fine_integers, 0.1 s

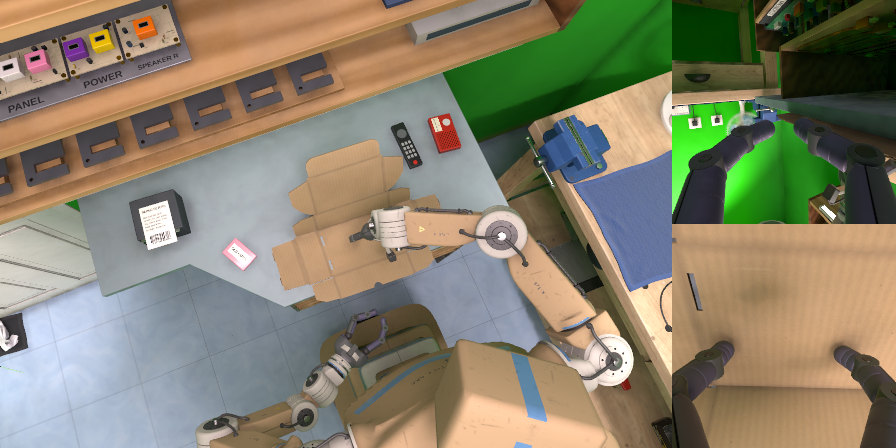R 457 -32 898, 15 0 -99, 5 100 1, 86, tips 0 -51 146, 0 51 146. L 243 41 857, 45 -86 -23, 89 46 0, 15, tips 0 16 146, 0 -15 146. Base. Camera 239 173 2087, 23 -10 -97, -37 -93 1
45695,-3193,89799,715,29913,54,8572,0,-5112,14590,0,5120,14612,24264,4091,85700,9709,16025,-7632,1511,0,1636,14643,0,-1535,14619,0,0,0

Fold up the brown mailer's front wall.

43374,-3448,88951,479,29988,-63,8599,0,-5106,14612,0,5056,14703,25485,1718,85608,9741,16068,-7593,1566,0,1636,14647,0,-1564,14629,-6,-12,-3
